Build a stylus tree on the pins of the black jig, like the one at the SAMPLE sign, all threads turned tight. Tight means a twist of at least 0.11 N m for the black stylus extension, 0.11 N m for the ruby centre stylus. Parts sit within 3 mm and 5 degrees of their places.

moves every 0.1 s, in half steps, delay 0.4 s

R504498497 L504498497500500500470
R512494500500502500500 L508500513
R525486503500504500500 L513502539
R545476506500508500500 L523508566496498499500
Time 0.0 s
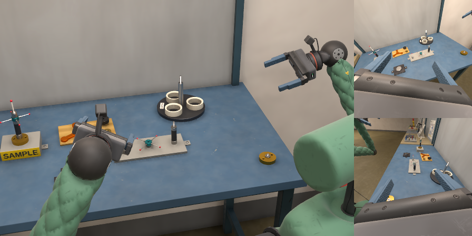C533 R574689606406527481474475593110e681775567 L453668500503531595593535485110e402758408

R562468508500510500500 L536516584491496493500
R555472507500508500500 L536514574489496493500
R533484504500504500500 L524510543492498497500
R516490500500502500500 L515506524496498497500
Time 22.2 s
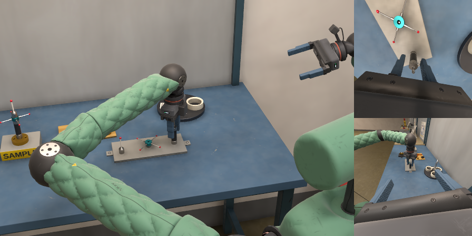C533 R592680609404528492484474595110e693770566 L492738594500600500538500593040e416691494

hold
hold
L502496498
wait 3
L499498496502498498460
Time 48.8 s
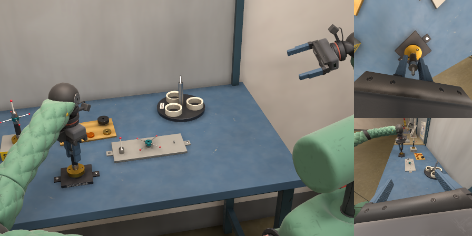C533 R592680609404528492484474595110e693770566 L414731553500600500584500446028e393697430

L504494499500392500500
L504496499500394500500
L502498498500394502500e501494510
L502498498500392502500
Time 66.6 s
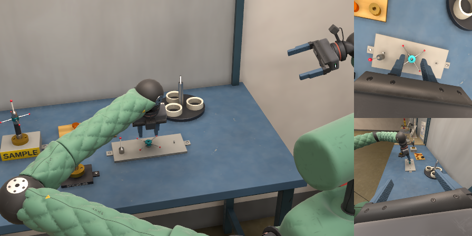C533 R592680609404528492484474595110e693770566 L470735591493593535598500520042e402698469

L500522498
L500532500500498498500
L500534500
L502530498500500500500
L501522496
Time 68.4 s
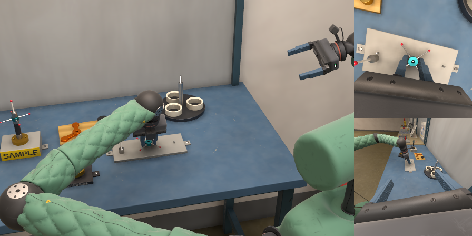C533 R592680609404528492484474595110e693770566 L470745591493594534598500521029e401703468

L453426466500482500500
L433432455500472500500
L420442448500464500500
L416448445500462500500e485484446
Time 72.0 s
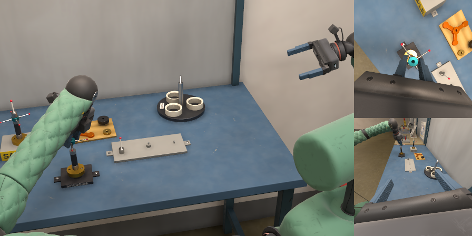C533 R592680609404528492484474595110e693770566 L414717553471594519553500585029e392696426

L504506499
L502506500
L502508498
L504508497
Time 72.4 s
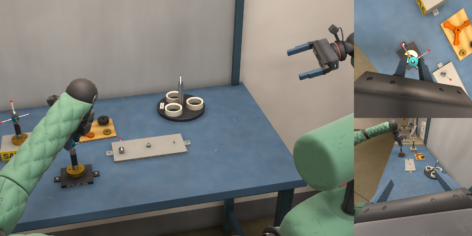C533 R592680609404528492484474595110e693770566 L414719553471594519553500585029e392697426

L504506497
L502506500
L502508500
L502506500
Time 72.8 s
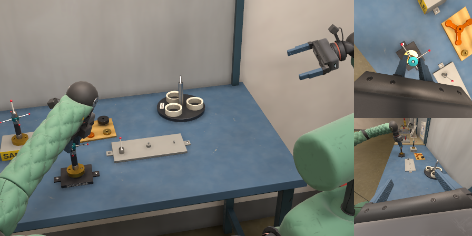C533 R592680609404528492484474595110e693770566 L414722553471594519553500585029e392698425

L502496500
hold
hold
hold
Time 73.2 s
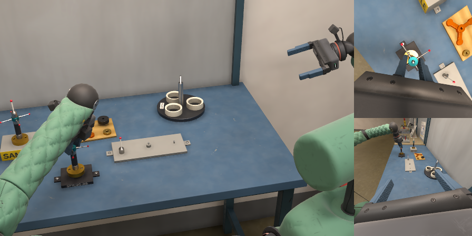C533 R592680609404528492484474595110e693770566 L414723553470594519553500585029e392698425

hold
hold
L504496497500500500514
hold
hold
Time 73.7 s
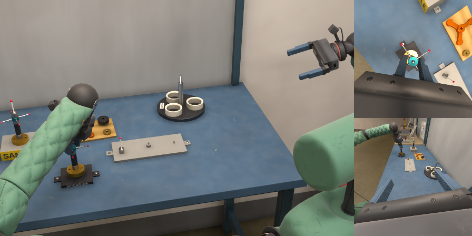C533 R592680609404528492484474595110e693770566 L414723553471594519553500585029e392698425

L502496500
hold
L502486500
L504468497
L508454503500502502500
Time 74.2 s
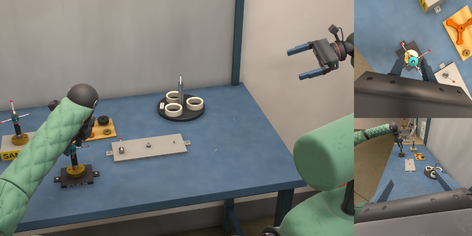C533 R592680609404528492484474595110e693770566 L414723553471594519553500585043e392698425

L518448512500506502500
L532460528496514503500
L548484542493524505500
L559500551489532506500
L561508550486534502500e515486579
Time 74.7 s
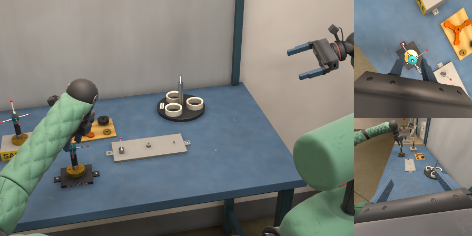C533 R592680609404528492484474595110e693770566 L415716554470594519554500584043e393696428

L559512547485530496500
L554512541485528490500
L551512535484528486500
L551514535484528484500
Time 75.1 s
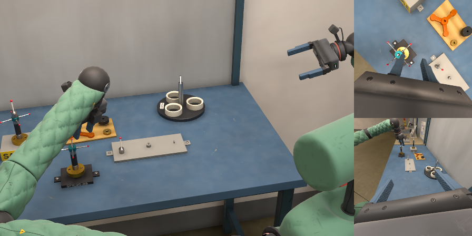C533 R592680609404528492484474595110e693770566 L425714564472594518569507572043e395693442

L551518537483528482500
L551522537483528482500
L544526530488526483500
L535534521490520485500
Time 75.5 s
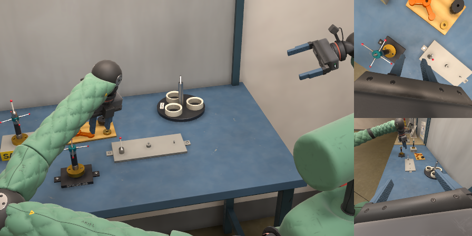C533 R592680609404528492484474595110e693770566 L436717573482598512584509554043e398693455

L522532511492512489500e510512531
L508524503
L502510498
hold
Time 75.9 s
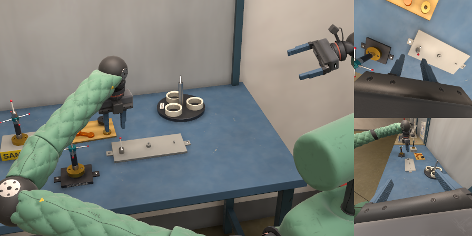C533 R592680609404528492484474595110e693770566 L446723581497600503594502535043e401695466

hold
L502496500
hold
L502500498500500500492
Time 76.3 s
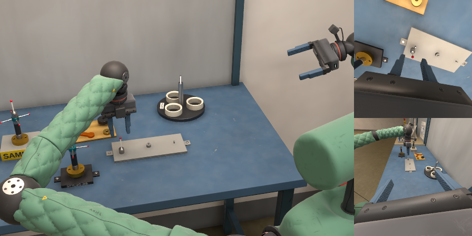C533 R592680609404528492484474595110e693770565 L448728582500600500595500532043e401696466

L500516498
L500534498
L500550498
L500558498
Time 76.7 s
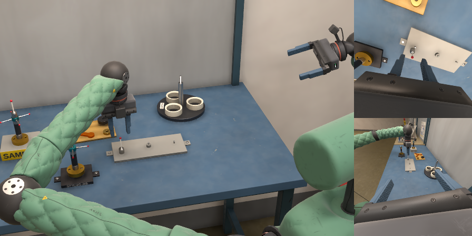C533 R592680609404528492484474595110e693770565 L448728582500600500595500532042e401696466

L499552496
L502542498502502500500
L502526498
L502514498
